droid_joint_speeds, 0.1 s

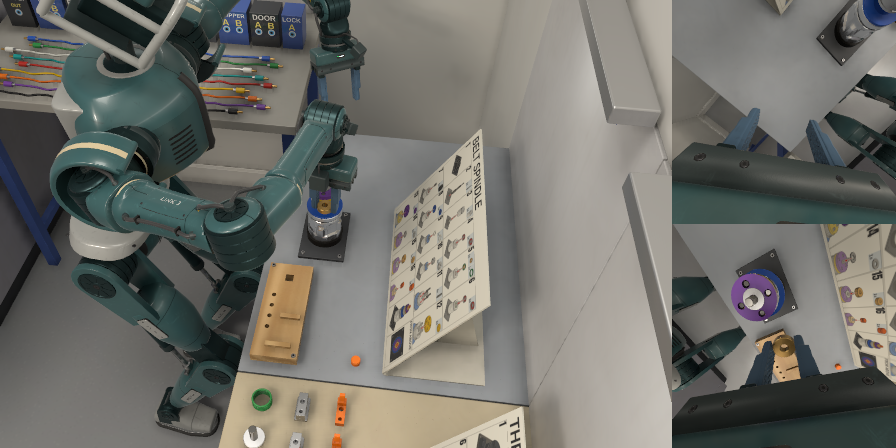R joints 109 28 -100 109 -74 85 -1, 397 -71 180, 0 -1 -100, 98 -19 0, 29. L joints 107 74 -98 124 -79 80 -10, 386 258 181, 13 -22 -97, -87 -50 0, 66. Torso joints 371. Base. Camera 517 -911 1103, -8 65 -76, 99 13 1

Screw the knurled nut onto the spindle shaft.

[0.18, -0.38, 0.19, -0.30, 0.34, 0.13, -0.44, 0.83, 0.03, -0.02, 0.02, -0.01, 0.04, 0.04, 0.01, 0.40, -0.018, 0.000, 0.000, 0.00]
